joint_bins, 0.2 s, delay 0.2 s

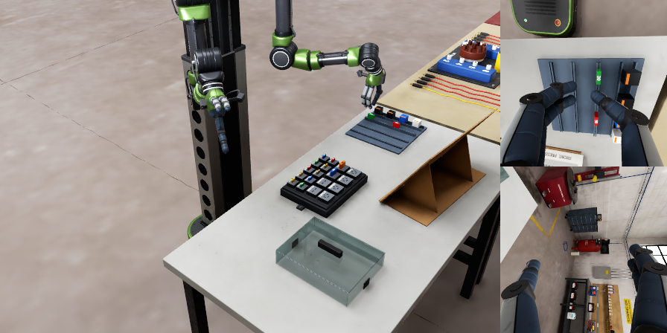R joints 31 -1 141 0 -100 -1, 503 -468 1259, 85 -49 -17, 15 -8 99, 126, tips 0 -75 146, 12 74 147, -12 74 147. L joints 28 -8 109 -29 -83 -120, 376 427 928, 1 -10 -99, 1 99 -10, 20, tips 0 19 145, 12 -18 147, -12 -18 147. Torso joints 763. Base. Camera 1425 -1189 1966, -61 54 -58, 68 73 -4

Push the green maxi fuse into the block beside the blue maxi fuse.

128 128 128 128 128 128 255 128 128 128 128 128 128 128 128 128 128 128 124 127 132 131 41 128 128 128 128 128 128 128 128 128 128 128 128 128
